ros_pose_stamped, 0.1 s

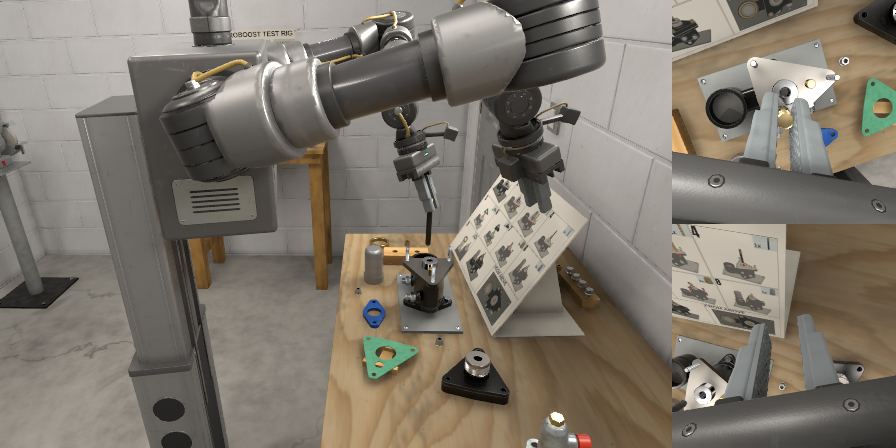R 590 -121 313, 41 11 -91, 26 -97 0, 23. L 453 53 250, 28 -24 -93, -65 -76 0, 11. Base. Camera 155 -852 630, 9 91 -41, 99 -12 -3
right_pose: {position: {x: 0.5903, y: -0.1212, z: 0.3133}, orientation: {x: -0.968, y: -0.126, z: -0.213, w: 0.030}}
right_gripper: {position: 0.0228}
left_pose: {position: {x: 0.4527, y: 0.0533, z: 0.2503}, orientation: {x: 0.921, y: -0.342, z: 0.175, w: 0.065}}
left_gripper: {position: 0.0107}
base: {forward: 0.0000, left: 0.0000, turn_left: 0.000}

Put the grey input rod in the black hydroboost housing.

right_pose: {position: {x: 0.5901, y: -0.1197, z: 0.3135}, orientation: {x: -0.968, y: -0.127, z: -0.213, w: 0.030}}
left_pose: {position: {x: 0.4544, y: 0.0391, z: 0.2511}, orientation: {x: 0.920, y: -0.342, z: 0.178, w: 0.067}}
left_gripper: {position: 0.0001}
